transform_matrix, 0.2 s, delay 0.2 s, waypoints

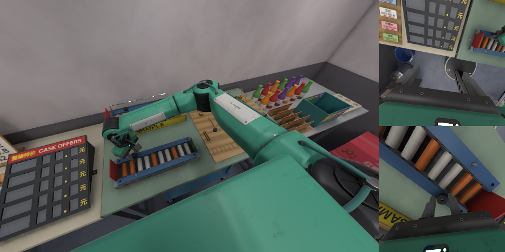R 505 122 897, -1 -1 -100, -76 65 0, 32. L 352 414 1173, 0 0 -100, 0 -100 0, 110. Base. Head -22 50. Camera 126 -26 1476, 59 -24 -77, -37 -93 0
right matrix: -0.647 -0.762 -0.008 0.505 -0.762 0.647 -0.014 0.122 0.016 -0.003 -1.000 0.897; gripper: 0.032
left matrix: 1.000 0.001 -0.002 0.352 0.001 -1.000 -0.002 0.414 -0.002 0.002 -1.000 1.173; gripper: 0.110
base: 0.000 0.000 0.000
head: -0.384 0.871

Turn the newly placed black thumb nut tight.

right matrix: -0.988 -0.154 -0.009 0.505 -0.154 0.988 -0.013 0.123 0.011 -0.012 -1.000 0.896; gripper: 0.015
left matrix: 1.000 0.001 -0.001 0.352 0.001 -1.000 -0.001 0.413 -0.001 0.001 -1.000 1.173
head: -0.383 0.871
